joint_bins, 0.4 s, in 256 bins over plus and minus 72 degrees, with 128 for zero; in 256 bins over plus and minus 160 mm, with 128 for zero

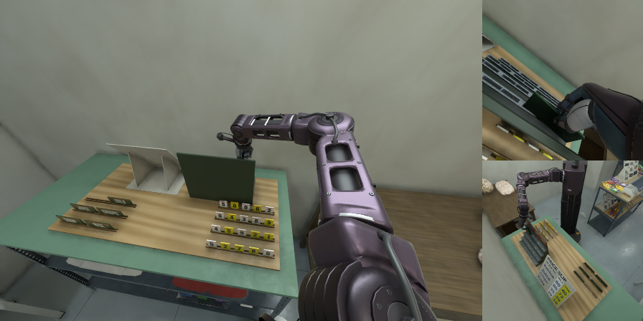R joints 106 56 -120 80 82 -68 76, 550 -363 242, -17 24 -96, 63 -72 -29, 0, tips 13 34 104, 20 47 105, 6 46 105, -9 36 47, -18 35 43. Torso joints 790. Base. Camera 121 -54 683, 63 -46 -63, -59 -81 0

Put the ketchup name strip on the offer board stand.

127 129 129 127 129 131 116 0 128 128 128 128 128 128 128 128 128 128 128 128 128 128 128 128 128 128 128
